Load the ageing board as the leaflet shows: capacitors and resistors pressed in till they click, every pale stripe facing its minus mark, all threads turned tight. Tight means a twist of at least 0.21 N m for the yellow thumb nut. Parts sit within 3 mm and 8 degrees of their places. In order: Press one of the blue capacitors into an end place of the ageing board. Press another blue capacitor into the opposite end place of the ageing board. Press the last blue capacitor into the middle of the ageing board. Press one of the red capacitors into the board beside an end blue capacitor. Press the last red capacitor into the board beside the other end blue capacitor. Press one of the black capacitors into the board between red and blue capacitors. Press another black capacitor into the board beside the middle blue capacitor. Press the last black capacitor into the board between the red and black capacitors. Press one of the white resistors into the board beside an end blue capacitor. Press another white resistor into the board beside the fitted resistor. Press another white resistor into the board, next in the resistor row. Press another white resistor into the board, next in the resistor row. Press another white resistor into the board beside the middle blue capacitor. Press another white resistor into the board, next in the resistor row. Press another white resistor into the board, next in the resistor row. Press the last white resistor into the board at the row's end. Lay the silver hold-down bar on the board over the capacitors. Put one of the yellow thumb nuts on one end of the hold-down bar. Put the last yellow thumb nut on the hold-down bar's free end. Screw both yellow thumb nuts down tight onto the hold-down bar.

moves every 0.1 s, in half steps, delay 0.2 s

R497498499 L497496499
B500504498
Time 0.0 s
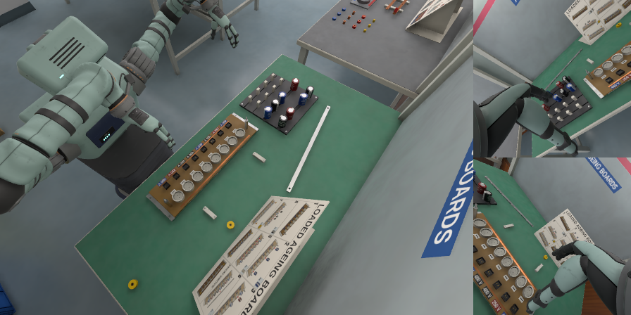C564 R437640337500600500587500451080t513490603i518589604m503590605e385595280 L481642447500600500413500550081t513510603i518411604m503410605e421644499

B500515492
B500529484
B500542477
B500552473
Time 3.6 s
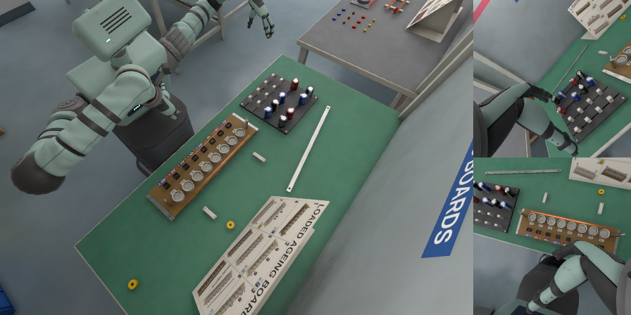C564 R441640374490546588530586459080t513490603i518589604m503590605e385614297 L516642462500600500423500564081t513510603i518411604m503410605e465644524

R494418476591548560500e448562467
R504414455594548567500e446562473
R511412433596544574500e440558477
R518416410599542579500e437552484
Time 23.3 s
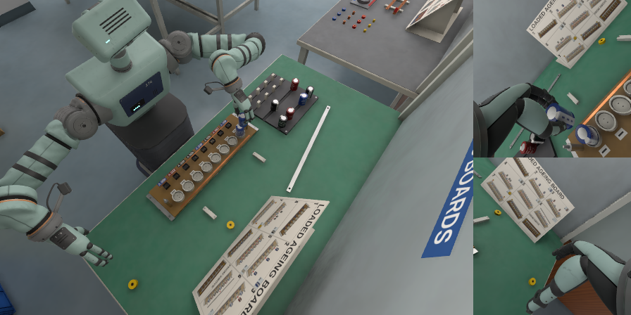C564 R404654264500600500577500436080t513490603i518589604m503590605e328653292 L497672375500600501429500570027t513481604i520441605m504441605e512654454

L405512402498532501500e466536379
L404514400497532502500e453538385
L404516400497530502500e443538391
L403518403497524502500e433538398
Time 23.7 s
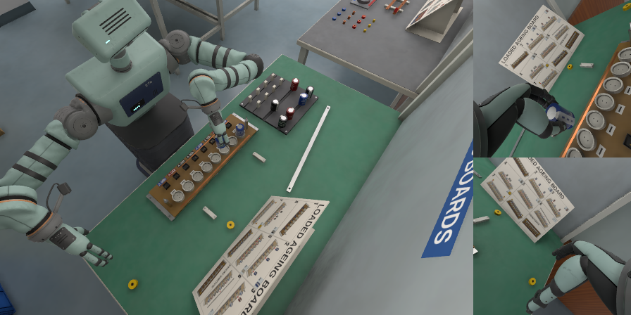C564 R404654264500600500577500436080t513490603i518589604m503590605e328653292 L476674353501600501448499586027t513481604i520441605m504441605e507658426

L406522404497520502500t502469488e425536403
L407526405497518502500e420530414
L409532409497514499500e423514426
L425534425496510501500e438500445
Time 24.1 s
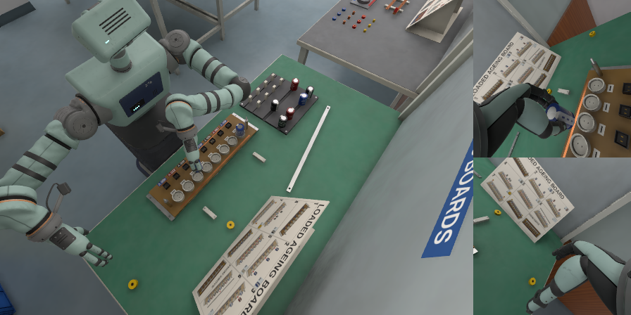C564 R404654264500600500577500436080t513490603i518589604m503590605e328653292 L455678330500600501465499594027t513481604i520441605m504441605e493663403

L447538448496508501500e456510469
L473532473
L489516490
hold
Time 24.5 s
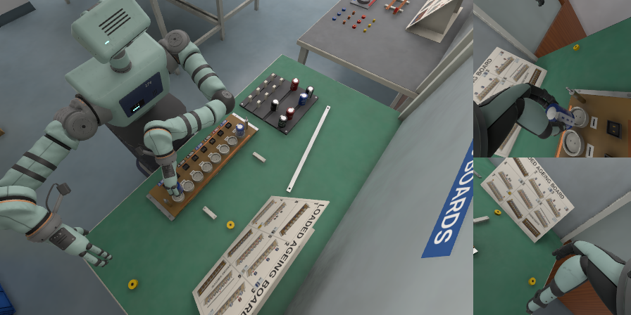C564 R404654264500600500577500436080t513490603i518589604m503590605e328653292 L439686314501600501474499596027t512481604i520441605m504441605e480664390

hold
hold
L499508503498498501500
L501520504497496502500
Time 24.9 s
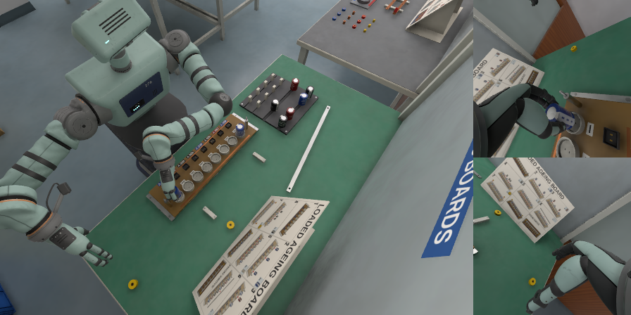C564 R404654264500600500577500436080t513490603i518589604m503590605e328653292 L438689312500600500474500597027t512481604i520441605m504441605e478666390

L501520504
L501514504
L499512503
L499512503
